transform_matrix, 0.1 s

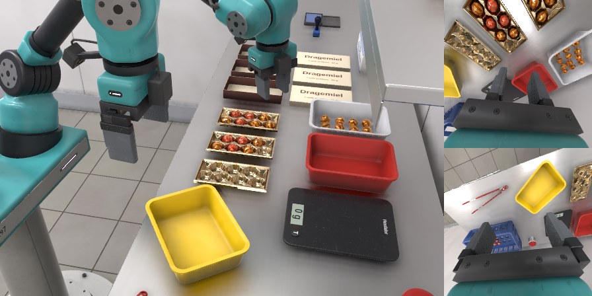R 612 -248 319, 0 0 -100, 0 100 0, 94. L 721 173 186, 7 4 -100, 69 72 8, 40. Camera 879 -713 677, -24 77 -59, 95 30 0
right matrix: -1.000 0.000 0.001 0.612 0.000 1.000 0.000 -0.248 -0.001 0.000 -1.000 0.319; gripper: 0.094
left matrix: -0.721 0.688 0.074 0.721 0.692 0.721 0.035 0.173 -0.029 0.077 -0.997 0.186; gripper: 0.040

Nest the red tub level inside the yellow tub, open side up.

right matrix: -1.000 0.000 0.000 0.612 0.000 1.000 0.000 -0.248 0.000 0.000 -1.000 0.319
left matrix: -0.604 0.791 0.094 0.754 0.797 0.604 0.036 0.162 -0.029 0.096 -0.995 0.161
